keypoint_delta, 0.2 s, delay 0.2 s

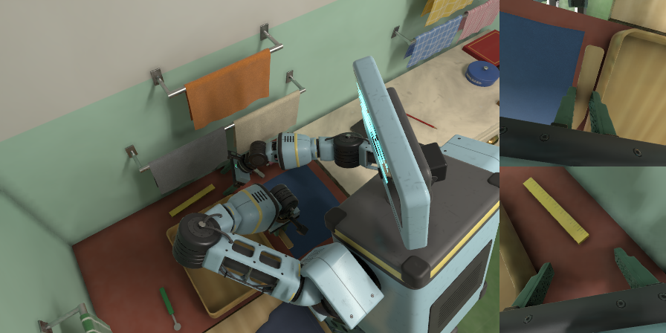R -132 1185 720, -64 77 -9, -14 1 99, 89. L 67 1107 481, 0 100 -1, -85 0 -53, 21. Base. Camera 1220, -3 83 55, 100 3 0

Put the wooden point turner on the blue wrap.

R506500507498499501501499501 L500500500509500506491500494 B500500506
